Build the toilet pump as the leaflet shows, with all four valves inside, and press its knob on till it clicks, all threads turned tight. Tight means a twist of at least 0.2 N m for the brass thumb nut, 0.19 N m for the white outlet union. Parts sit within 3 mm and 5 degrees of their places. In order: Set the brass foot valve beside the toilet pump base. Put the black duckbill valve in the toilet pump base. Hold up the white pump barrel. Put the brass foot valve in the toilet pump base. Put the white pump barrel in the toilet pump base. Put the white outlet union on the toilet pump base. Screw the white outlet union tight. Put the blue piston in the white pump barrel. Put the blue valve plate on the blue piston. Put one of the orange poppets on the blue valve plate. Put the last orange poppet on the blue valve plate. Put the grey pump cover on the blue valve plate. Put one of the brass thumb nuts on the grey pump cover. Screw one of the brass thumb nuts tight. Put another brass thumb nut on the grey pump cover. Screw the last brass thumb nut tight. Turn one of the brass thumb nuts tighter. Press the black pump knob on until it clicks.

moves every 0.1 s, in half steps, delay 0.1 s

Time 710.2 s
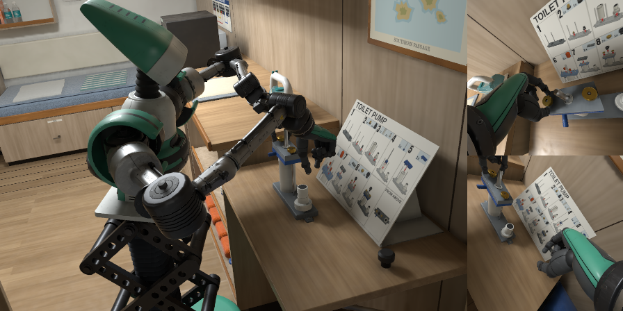C525 R539623498501600500571499570010t515529624i515565625m507543574r490540566l478539559e464600424 L526638579501600499417500444015t511473624i520431625m507455569r490459562l479459556e489589649

Lt503491498i498510498
Lt501488498i500513498
Lt499489498i502512498
Lt498489498i503511497
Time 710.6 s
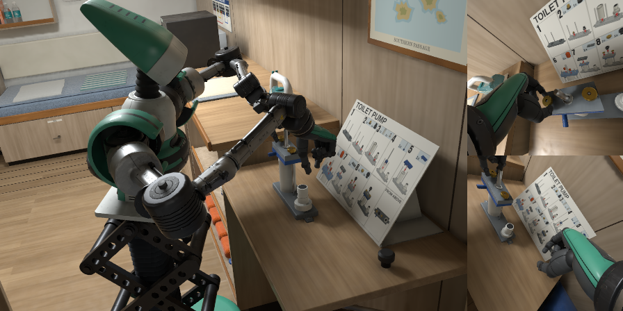C525 R539623498501600500571499570010t515529624i515565625m507543574r490540566l478539559e464600424 L526638579501600499417500444011t515470624i515435625m507455569r490459562l479459556e489589649

Lt497489498i504511497
Lt497488497i504512496
Lt497487497i504512496
Lt497487498i503512497
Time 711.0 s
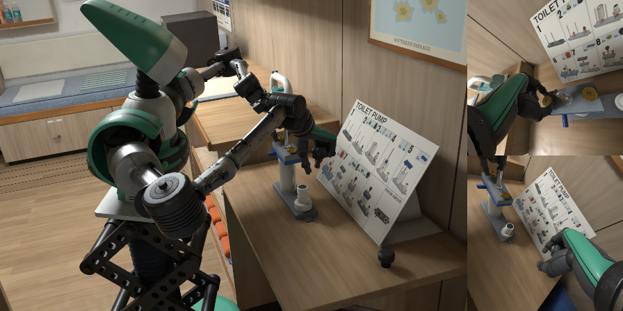C525 R539623498501600500571499570010t515529624i515565625m507543574r490540566l478539559e464600424 L526638579501600499417500444009t511470624i520436625m507455569r490459562l479459556e489589649

Lt498486498i503513497
Lt500486498i502513497
Lt501486498
Lt497498500i503502500
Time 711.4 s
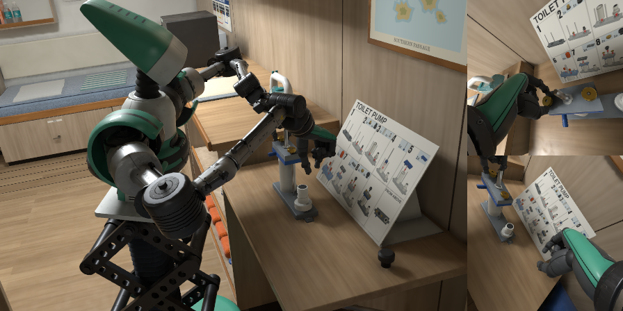C525 R539623498501600500571499570010t515529624i515565625m507543574r490540566l478539559e464600424 L526638579501600499417500444003t504465624i527440625m507455569r490459562l479459556e490589649

Lt496501500i504499500
Lt496503500i503498500
Lt500505500i499495500
Lt507507500i493493500
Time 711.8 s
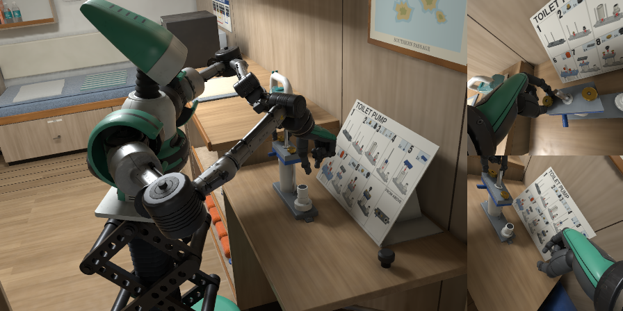C525 R539623498501600500571499570010t515529624i515565625m507543574r490540566l478539559e464600424 L526638579501600499417500444004t499466624i531439625m507455569r490459562l479459556e489589649

Lt513507500i487493500
Lt514506500i487495500
Lt510500499i492501499
Lt505493498i497508498
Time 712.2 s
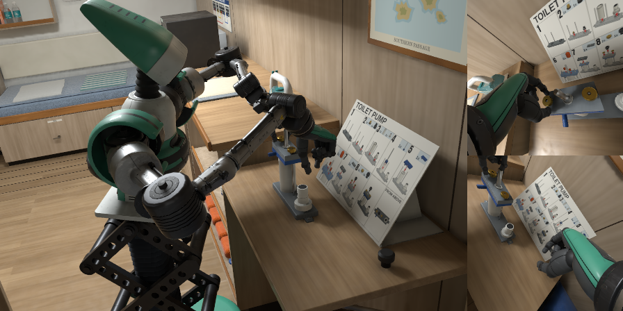C525 R539623498501600500571499570010t515529624i515565625m507543574r490540566l478539559e464600424 L526638579501600499417500444016t513474624i517431625m507455569r490459562l479459556e489589649

Lt502488498i501512498
Lt498488498i501512498
Li502511498
Lt498489497i503511497
Lt497489497
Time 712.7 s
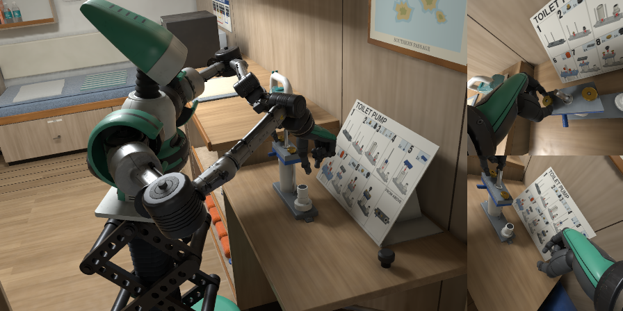C525 R539623498501600500571499570010t515529624i515565625m507543574r490540566l478539559e464600424 L526638579501600499417500444010t514470624i516435625m507455569r490459562l479459556e489589649

Lt496488497i504512496
Lt496487498i504513497
Lt497486498i504513497
Lt499486498i503513497
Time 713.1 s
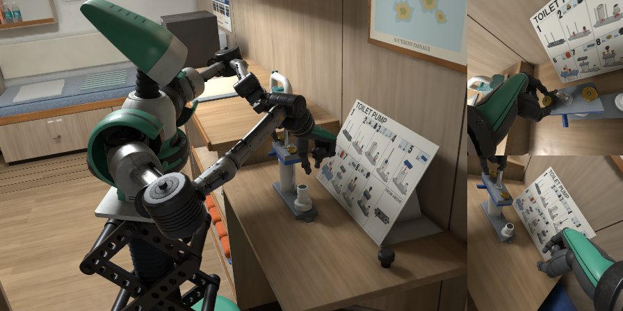C525 R539623498501600500571499570010t515529624i515565625m507543574r490540566l478539559e464600424 L526638579501600499417500444008t508469624i522437625m507455569r490459562l479459556e489589649

Lt500486498i501513497
Lt497497499i503504499
Lt496500500i503500500
Lt496502500i504498499
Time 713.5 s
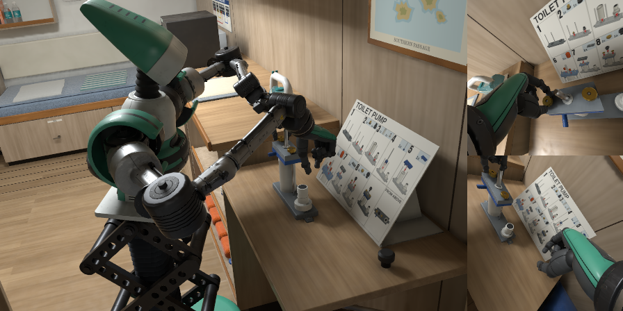C525 R539623498501600500571499570010t515529624i515565625m507543574r490540566l478539559e464600424 L526638579501600499417500444002t502465624i528440625m507455569r490459562l479459556e489589649

Lt499503500i502497499
Lt505506500i496494500
Lt511508500i489493500
Lt514507500i486494500
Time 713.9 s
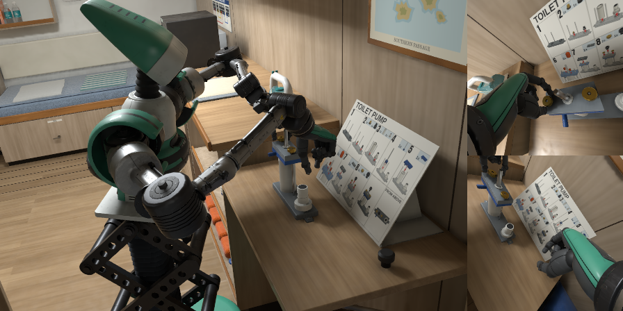C525 R539623498501600500571499570010t515529624i515565625m507543574r490540566l478539559e464600424 L526638579501600499417500444009t502469624i528435625m507455569r490459562l479459556e489589649

Lt511502500i489499500
Lt506496499i495505499
Lt503489498i499511498
Lt501487498i501512498
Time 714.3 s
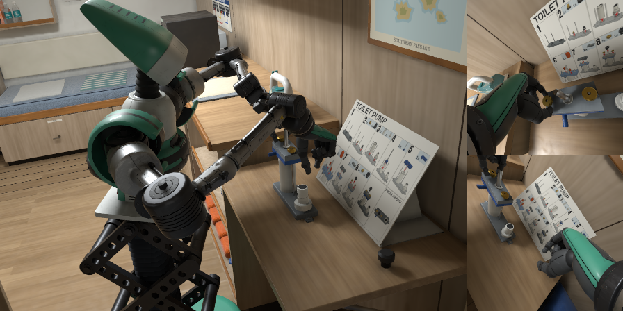C525 R539623498501600500571499570010t515529624i515565625m507543574r490540566l478539559e464600424 L526638579501600499417500444014t515473624i516433625m507455569r490459562l479459556e489589649

Lt499489498i502511498
Lt498489498
Lt498489497i504511497
Lt497488497i504512497
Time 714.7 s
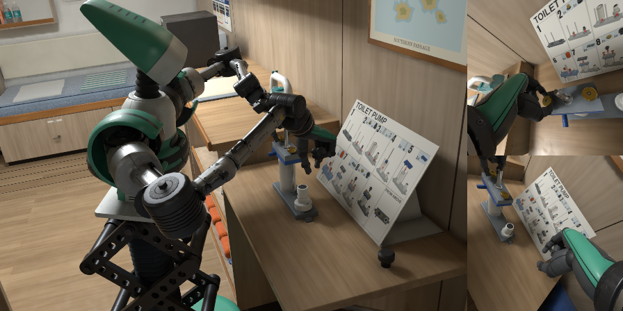C525 R539623498501600500571499570010t515529624i515565625m507543574r490540566l478539559e464600424 L526638579501600499417500444010t513470624i517435625m507455569r490459562l479459556e489589649

Lt497488497i505512496
Lt497487498i504513497
Lt498486498i503513497
Lt499486498i501513497
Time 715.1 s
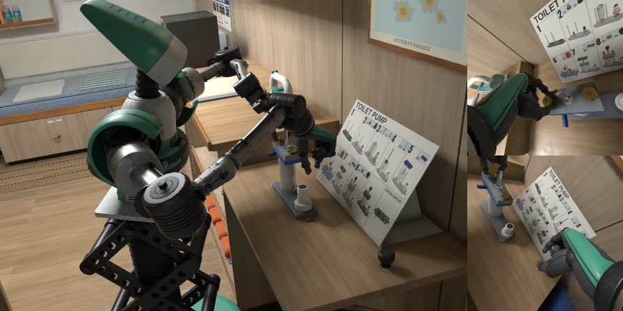C525 R539623498501600500571499570010t515529624i515565625m507543574r490540566l478539559e464600424 L526638579501600499417500444007t507468624i524437625m507455569r490459562l479459556e489589649

Lt501486498
Lt496498499i503502499
Lt495501500i504499500
Lt497503500i504498500
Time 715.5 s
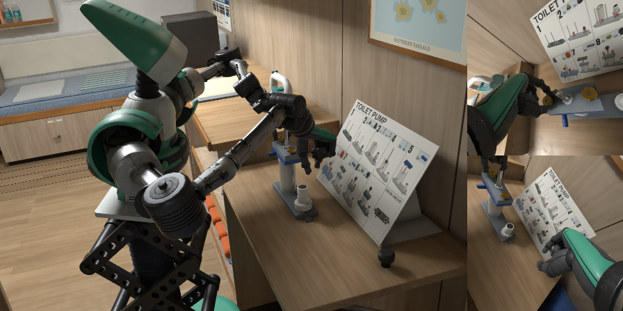C525 R539623498501600500571499570010t515529624i515565625m507543574r490540566l478539559e464600424 L526638579501600499417500444003t500465624i529440625m507455569r490459562l479459556e490589649

Lt502505500i499495500
Lt509507500i492493500
L500500500t514507500i487493500
Lt513504500i487497500
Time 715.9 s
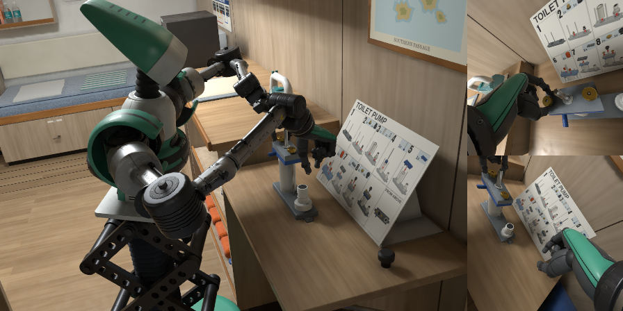C525 R539623498501600500571499570010t515529624i515565625m507543574r490540566l478539559e464600424 L526638579501600499417500444013t507472624i523433625m507455569r490459562l479459556e489589649

Lt508499499i492502499
Lt504492498i498509498
Lt502488498i501512498
Lt499489498i502511498
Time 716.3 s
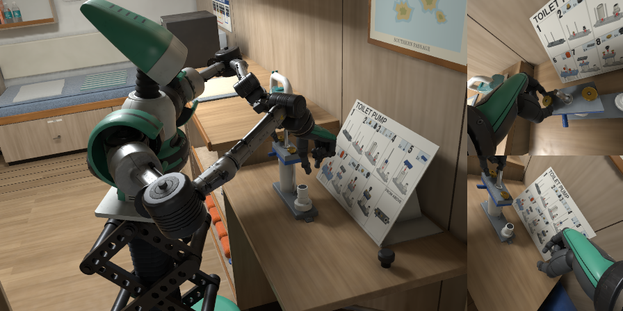C525 R539623498501600500571499570010t515529624i515565625m507543574r490540566l478539559e464600424 L526638579501600499417500444011t515471623i516435624m507455569r490459562l479459556e489589649

Lt498489498
Lt497489497i503511497
Lt497488497i504511497
Lt497488498i504512497
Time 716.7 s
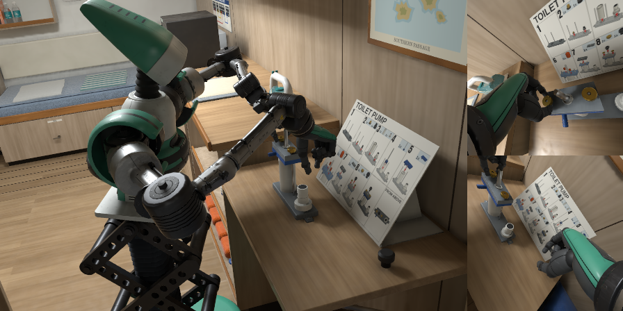C525 R539623498501600500571499570010t515529624i515565625m507543574r490540566l478539559e464600424 L526638579501600499417500444009t512470624i518436625m507455569r490459562l479459556e489589649

Lt497487498i504512497
Lt498486498i503513497
Lt499486498
Lt501486498i500512497
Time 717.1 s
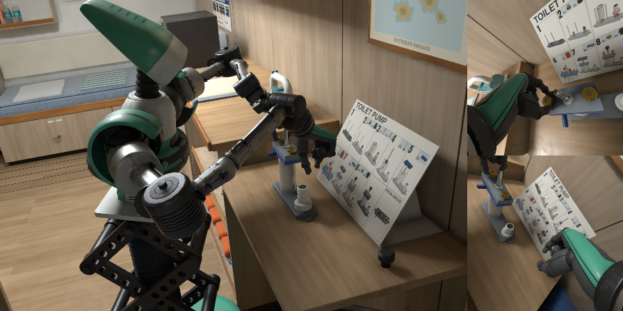C525 R539623498501600500571499570010t515529624i515565625m507543574r490540566l478539559e464600424 L526638579501600499417500444005t505467624i525439625m507455569r490459562l479459556e489589649

Lt497497499i503502499
Lt495500499i504500499
Lt495502500i504498500
Lt499504500i500496500
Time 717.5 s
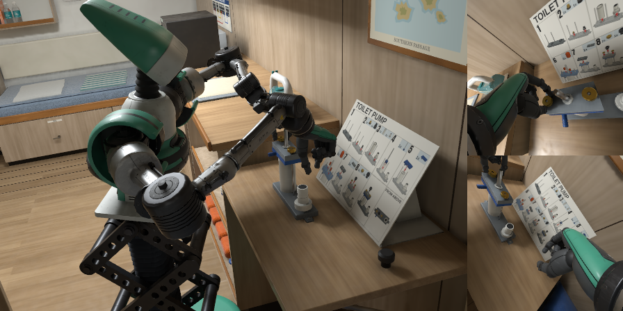C525 R539623498501600500571499570010t515529624i515565625m507543574r490540566l478539559e464600424 L526638579501600499417500444004t499466624i530440625m507455569r490459562l479459556e489589649

L498500500t506507500i494493500
Lt513507500i488493500
Lt515506500i487495500
Lt510501500i491500500
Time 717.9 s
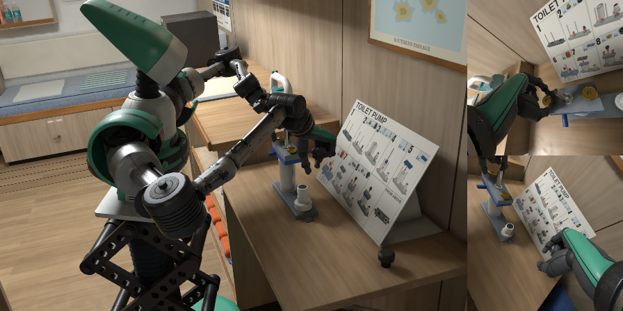C525 R539623498501600500571499570010t515529624i515565625m507543574r490540566l478539559e464600424 L526638579501600499417500444015t510473624i520432625m507455569r490459562l479459556e489589649

Lt505494499i496506499
Lt502489498i500511498
Lt501488498i501512498
Lt499489497i502512497
Lt498489497i503511497
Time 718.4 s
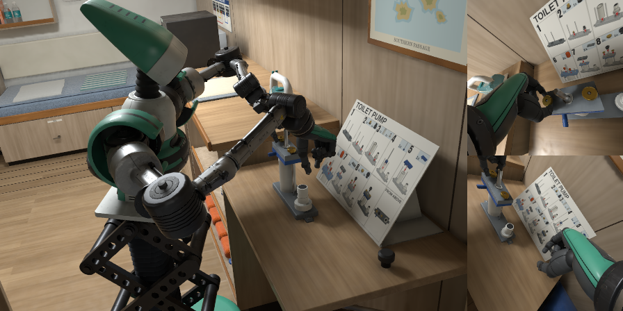C525 R539623498501600500571499570010t515529624i515565625m507543574r490540566l478539559e464600424 L526638579501600499417500444010t515470624i515435625m507455569r490459562l479459556e489589649

Lt497489497i504512497
Lt497488498i505512497
Lt497487498i504512497
Lt498486498i504513497
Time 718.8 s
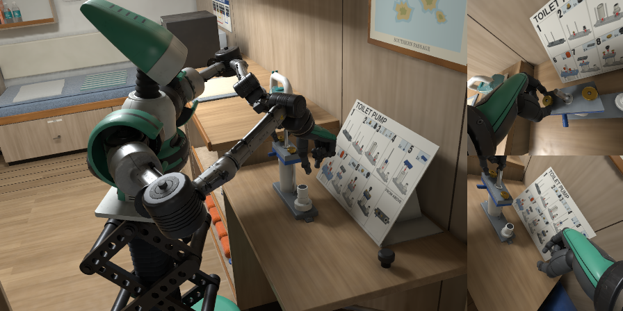C525 R539623498501600500571499570010t515529624i515565625m507543574r490540566l478539559e464600424 L526638579501600499417500444009t511469624i519436625m507455569r490459562l479459556e489589649

Lt499486498i502513497
Li501513497
Lt502488498i499513496
Lt496500500i503501499
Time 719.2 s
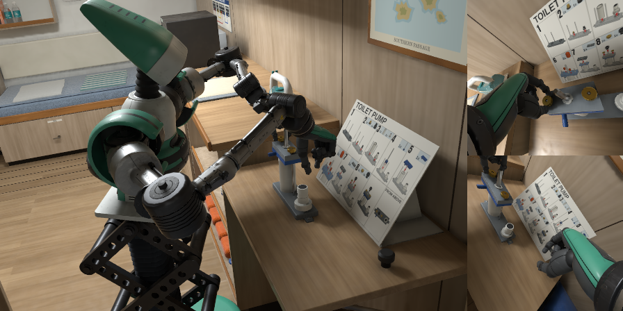C525 R539623498501600500571499570010t515529624i515565625m507543574r490540566l478539559e464600424 L526638579501600499417500444003t504465624i526439626m507455569r490459562l479459556e489589649

Lt495502500i504498499
Lt497504500i502497500
Lt503506500i497494500
Lt510508500i490493500
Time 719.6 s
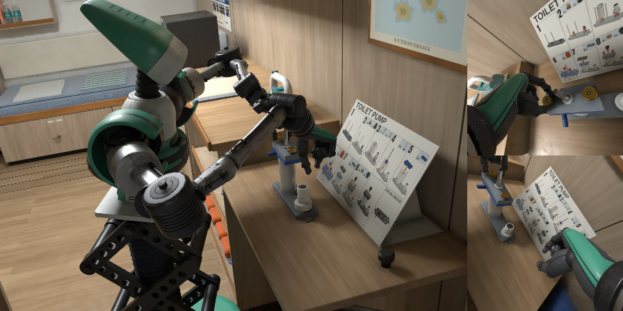C525 R539623498501600500571499570010t515529624i515565625m507543574r490540566l478539559e464600424 L526638579501600499417500444005t499467624i531438625m507455569r490459562l479459556e489589649

Lt514507500i486494500
Lt512503500i489498500
Lt507497499i494504499
Lt504491498i499510498
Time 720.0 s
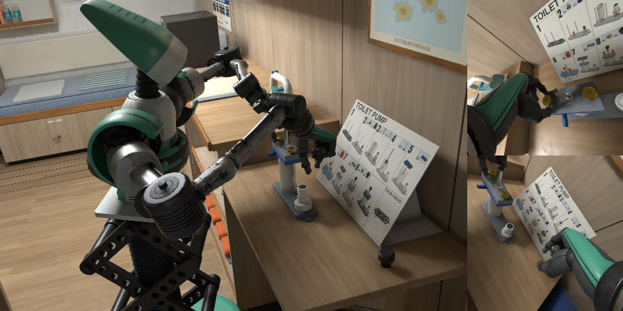C525 R539623498501600500571499570010t515529624i515565625m507543574r490540566l478539559e464600424 L526638579501600499417500444015t512474624i517432625m507455569r490459562l479459556e489589649

Lt502487498i501512498
Lt499489498i502512498
Lt498489498
Lt497489497i503511497
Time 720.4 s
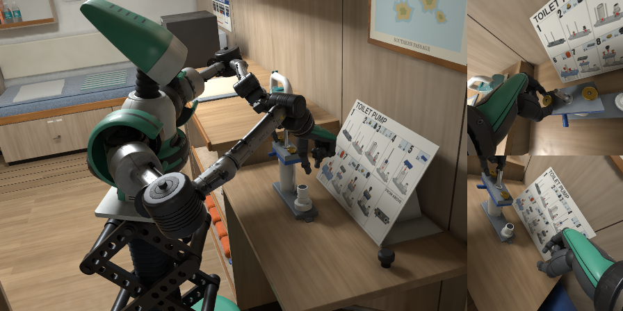C525 R539623498501600500571499570010t515529624i515565625m507543574r490540566l478539559e464600424 L526638579501600499417500444010t514470624i516435625m507455569r490459562l479459556e489589649

Lt497489497i504512496
Lt497488497i505512496
Lt497487498i504513497
Lt498486498i503513497
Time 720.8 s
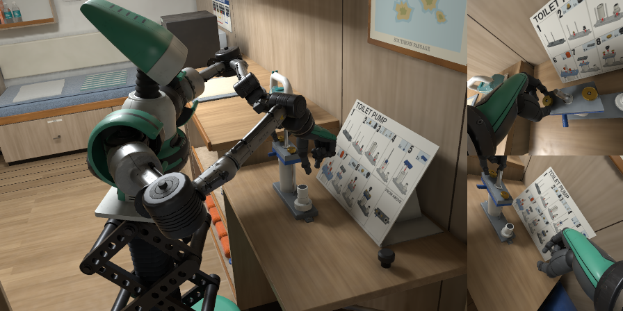C525 R539623498501600500571499570010t515529624i515565625m507543574r490540566l478539559e464600424 L526638579501600499417500444008t508468624i522437625m507455569r490459562l479459556e489589649

Lt500486498i502513497
Lt501487498i500513497
Lt497498500i503503500
Lt496502500i504499500
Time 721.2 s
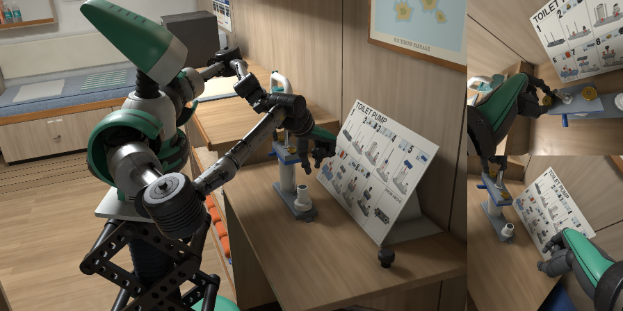C525 R539623498501600500571499570010t515529624i515565625m507543574r490540566l478539559e464600424 L526638579501600499417500444002t502464624i528440626m507455569r490459562l479459556e489589649

Lt496503500i504498499
Lt500505500i499496499
Lt507507500i493493500
Lt513507500i487493500
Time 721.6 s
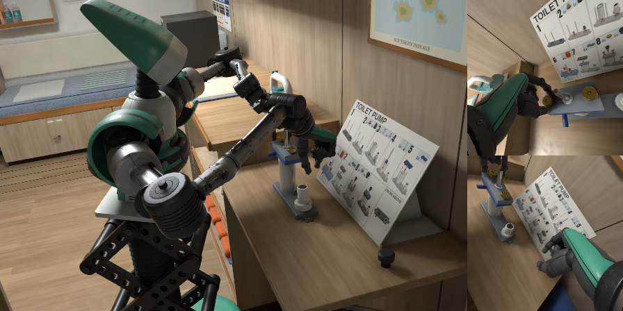C525 R539623498501600500571499570010t515529624i515565625m507543574r490540566l478539559e464600424 L526638579501600499417500444007t500468624i530437625m507455569r490459562l479459556e489589649

Lt514506500i487495500
Lt510500499i492501499
Lt505493499i497508499
Lt502488498i500512498
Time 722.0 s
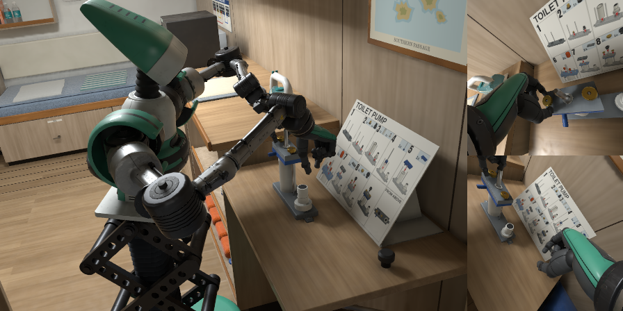C525 R539623498501600500571499570010t515529624i515565625m507543574r490540566l478539559e464600424 L526638579501600499417500444013t515472624i516433624m507455569r490459562l479459556e489589649

Lt498488498i501512498
Li502511497
Lt498489497i503511497
Lt497489497i504512497
Lt497488497i505512497
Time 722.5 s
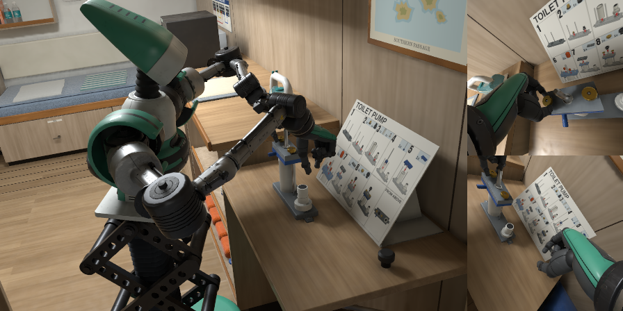C525 R539623498501600500571499570010t515529624i515565625m507543574r490540566l478539559e464600424 L526638579501600499417500444010t514470624i516435625m507455569r490459562l479459556e489589649

Lt496487498i504513497
Lt497486498i504513497
Lt498486498i502514497
Lt500486498
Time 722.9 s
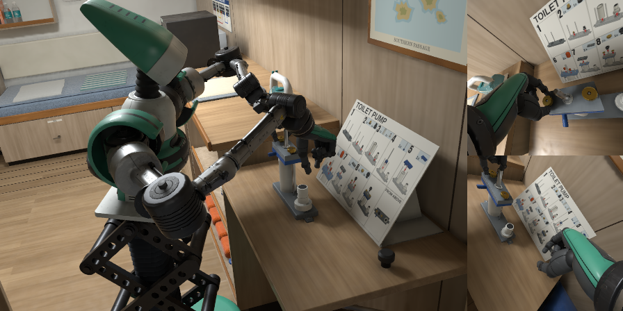C525 R539623498501600500571499570010t515529624i515565625m507543574r490540566l478539559e464600424 L526638579501600499417500444007t507468624i523437625m507455569r490459562l479459556e489589649

Lt497497499i503504499
Lt496500500i503501499
Lt496502500i504499499
Lt498503500i501497500
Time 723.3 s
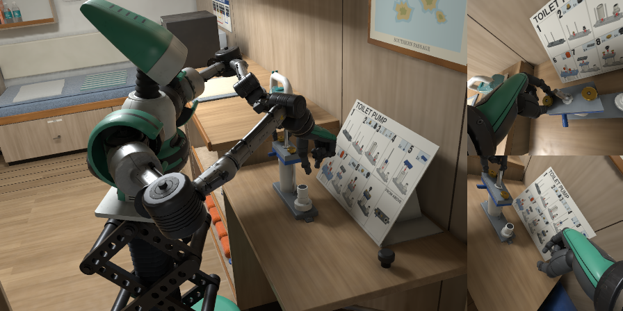C525 R539623498501600500571499570010t515529624i515565625m507543574r490540566l478539559e464600424 L526638579501600499417500444003t501465624i529440625m507455569r490459562l479459556e489589649

L500500500t505506500i496494500
Lt511508500i489493500
Lt514507500i486494500
Lt511503500i489499500
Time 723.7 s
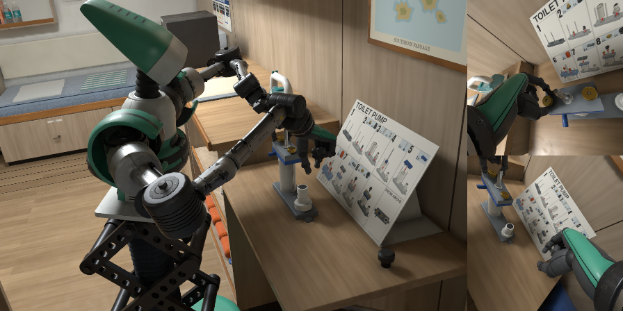C525 R539623498501600500571499570010t515529624i515565625m507543574r490540566l478539559e464600424 L526638579501600499417500444011t504470624i526434625m507455569r490459562l479459556e489589649

Lt506496499i495505499
Lt503489498i499511498
Lt501487497i501512497
Lt499489498i502511498
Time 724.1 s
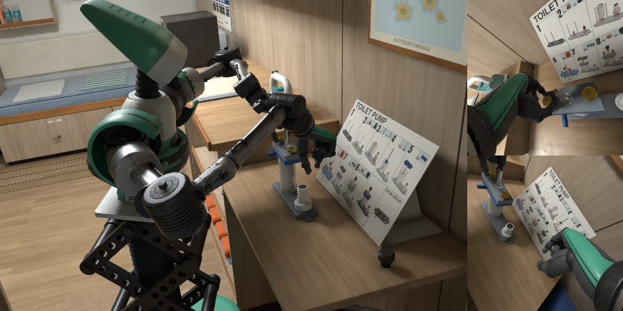C525 R539623498501600500571499570010t515529624i515565625m507543574r490540566l478539559e464600424 L526638579501600499417500444011t515471624i515435625m507455569r490459562l479459556e489589649

Lt498490498
Lt498489497i504511497
Lt497488497i505512496
Lt496487497
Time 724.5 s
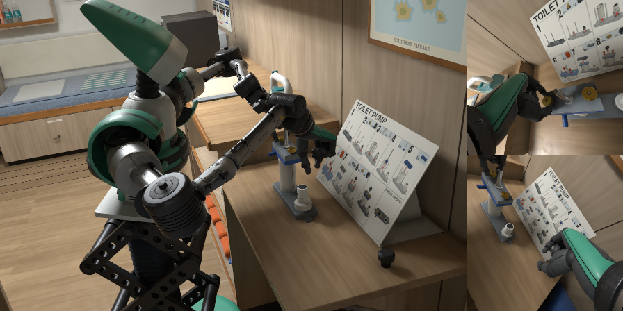C525 R539623498501600500571499570010t515529624i515565625m507543574r490540566l478539559e464600424 L526638579501600499417500444009t512470624i519436625m507455569r490459562l479459556e489589649

Lt497487498i504513497
Lt498486498i503513497
Lt500486498i502513497
Lt501487498i499513497
